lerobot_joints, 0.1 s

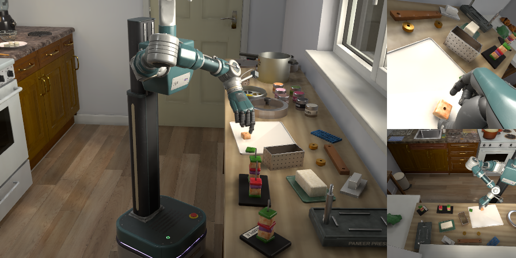R joints 120 38 -121 124 67 -81 124, 504 -109 908, 6 9 -99, 82 -58 0, 30, tips 15 16 124, 15 78 125, 6 44 75, -10 40 66, -22 40 59. Torso joints 587. Base. Camera 1142 -1424 1500, -51 77 -38, 83 56 1
{"j1.pos": 119.8, "j2.pos": 38.0, "j3.pos": -121.3, "j4.pos": 123.5, "j5.pos": 67.0, "j6.pos": -80.6, "j7.pos": 123.9, "grip.pos": 32, "thumb_x.pos": 14.9, "thumb_y.pos": 15.6, "thumb_z.pos": 123.9, "index_x.pos": 14.9, "index_y.pos": 77.8, "index_z.pos": 125.1, "middle_x.pos": 6.3, "middle_y.pos": 43.9, "middle_z.pos": 74.5, "ring_x.pos": -9.7, "ring_y.pos": 40.2, "ring_z.pos": 66.3, "little_x.pos": -21.7, "little_y.pos": 39.5, "little_z.pos": 59.3, "t1.pos": 587.4, "forward.pos": 0.0, "left.pos": 0.0, "turn_left.pos": 0.0}

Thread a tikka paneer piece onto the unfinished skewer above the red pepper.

{"j1.pos": 119.6, "j2.pos": 37.9, "j3.pos": -121.4, "j4.pos": 123.6, "j5.pos": 66.8, "j6.pos": -80.5, "j7.pos": 124.2, "grip.pos": 31, "thumb_x.pos": 14.9, "thumb_y.pos": 15.5, "thumb_z.pos": 124.0, "index_x.pos": 14.9, "index_y.pos": 77.9, "index_z.pos": 125.1, "middle_x.pos": 6.3, "middle_y.pos": 43.9, "middle_z.pos": 74.1, "ring_x.pos": -9.7, "ring_y.pos": 40.2, "ring_z.pos": 66.5, "little_x.pos": -21.4, "little_y.pos": 39.5, "little_z.pos": 58.6, "t1.pos": 587.4, "forward.pos": 0.0, "left.pos": -0.1, "turn_left.pos": 0.0}
